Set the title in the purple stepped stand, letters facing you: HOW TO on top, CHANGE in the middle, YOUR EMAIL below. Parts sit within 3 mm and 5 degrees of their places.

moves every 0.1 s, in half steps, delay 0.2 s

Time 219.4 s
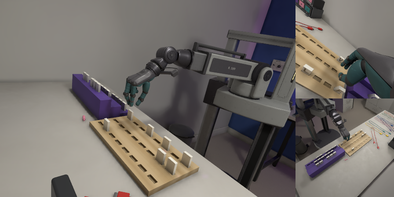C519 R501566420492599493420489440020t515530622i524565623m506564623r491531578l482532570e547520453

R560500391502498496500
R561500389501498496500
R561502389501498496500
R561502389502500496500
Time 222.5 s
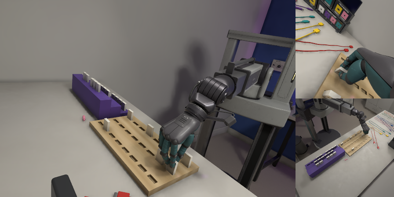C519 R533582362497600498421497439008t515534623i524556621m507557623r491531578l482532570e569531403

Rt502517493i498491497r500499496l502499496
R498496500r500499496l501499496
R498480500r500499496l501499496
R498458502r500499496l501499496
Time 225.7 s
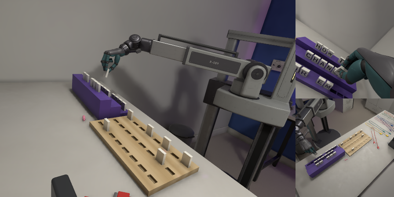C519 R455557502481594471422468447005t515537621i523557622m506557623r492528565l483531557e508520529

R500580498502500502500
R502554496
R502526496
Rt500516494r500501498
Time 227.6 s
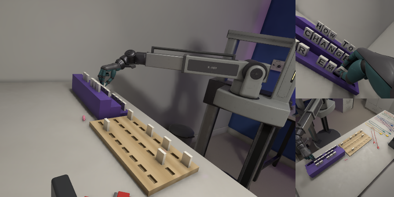C519 R452578508480594472422467447005t514537622i523557621m506557623r492529565l483531557e505538534

R501504504
R498504502504500497500
R496504498509498491500
R495502491514498488500t501517493i500493498
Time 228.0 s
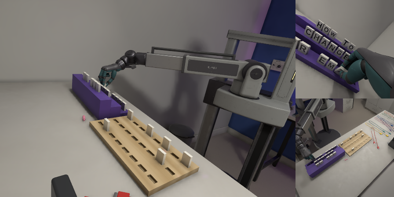C519 R452579509481594472422469446005t514537622i523557621m506557623r492529565l483531557e506538534

R493502489520498488500
R492504487522498489500
R494506485520498488500
R496506487517498492500
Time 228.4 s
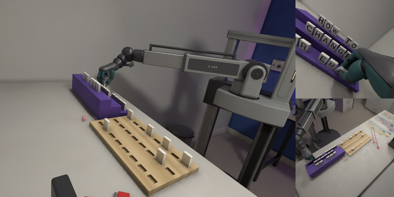C519 R451580508489598483420482442005t515536622i524556621m506556623r492529565l483531557e501535530

R497506490517500496500
R499506492512500498500
hold
hold
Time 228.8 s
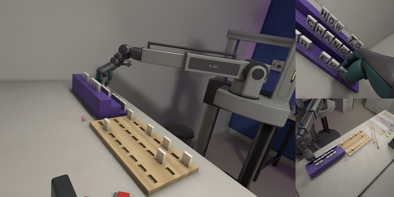C519 R451582506495600496420494440005t515536622i524557622m506556623r492529565l483531557e498531524

R502502498493500511500t501514494i498494498m500493497
R504502499485500520500t500506498i499498499m500497499r500500499l500500501
R504502499488500515500t500499500i501500500m499500500r500499500l500499500
Ri501500500m500501500r499500500l501500500
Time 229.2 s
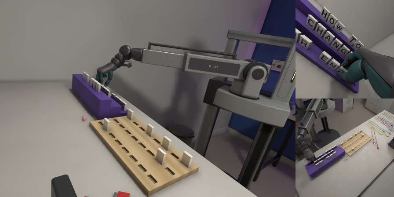C519 R451582506490599493421488440005t515537622i524557622m507557623r492529565l483531557e499532524

Rt500499500i500501500r500501500l501500500
Rt500499500m500501499r500501500l500501500
Rt500497500i500503501m500503500
Rt500495500i500505501m500506500r500500503l500500502
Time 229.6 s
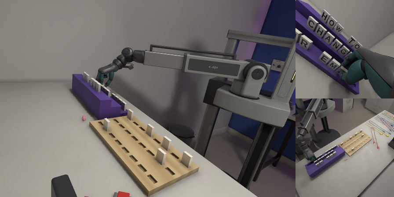C519 R451582506486598490421482441009t514534622i524559622m506558623r493529565l483531556e502535525

R500494498r499501505l500500508
R500478498t501498500i499503500r499501506l500500506
R503458494r499501505l499501509
R515438476l499501505
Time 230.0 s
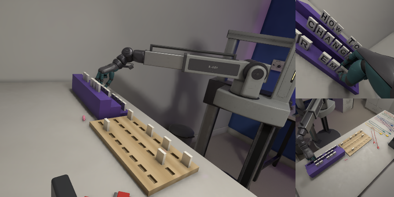C519 R451581506486598490421482441019t514530622i524563623m506564623r492530569l483531561e502534525

R530430453502500498500r500501503l500501504
R550450426r500501503l500501502
R564476405502500498500l500501502
R571492398502500496500r500500502l500501502
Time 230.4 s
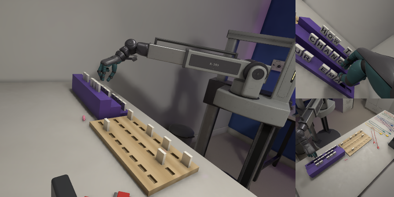C519 R456568499486599491421483441019t515530622i524564623m506564623r492531574l482532567e506524521

R572498396
R572500394501498496500r500500502
R572502396501498496500r500500501l500500501
R569502398502500496500l500500502
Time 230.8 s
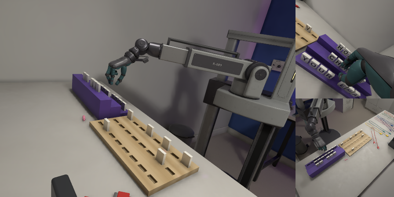C519 R472566477488599492421486441019t515530622i524564623m506564623r492531577l482533569e520521502

R569500398502500496500
R572500396501498496500
R570500396501498496500
R570502396501500496500
